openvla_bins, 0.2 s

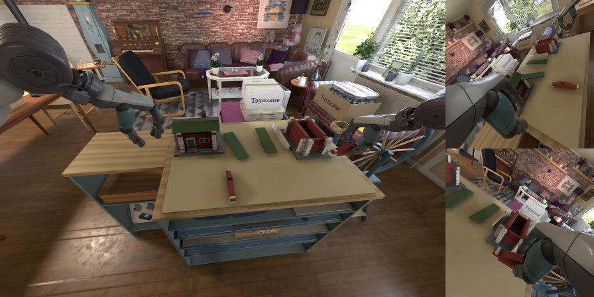R 499 -7 593, 0 74 67, -10 -67 74, 15, tips 21 40 153, 30 75 155, 6 75 155. L -224 -36 461, 0 74 67, -57 55 -61, 31, tips 21 -32 153, 30 -83 155, 6 -83 155. Base. Head -6 42. Camera 1415, 0 -74 -67

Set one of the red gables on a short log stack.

114 100 148 128 128 128 0 128 128 128 128 128 128 128 128 128 128 128 128 128 128 128 66 128 128 128 128 128 128 128 128 128 128 128 128 128 128
